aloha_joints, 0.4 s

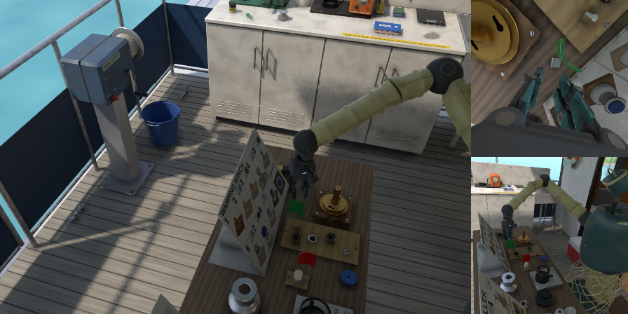R joints 133 43 36 102 -63 -66 -79, 748 -315 892, 0 0 -100, 89 46 0, 30. Torso joints 511. Camera 654 686 1960, 24 -70 -68, -95 -32 0
[2.319, 0.758, 0.635, 1.779, -1.094, -1.151, -1.383, 0.27, 0.511]

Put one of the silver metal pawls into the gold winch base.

[2.282, 0.748, 0.623, 1.782, -1.114, -1.105, -1.377, 0.27, 0.511]
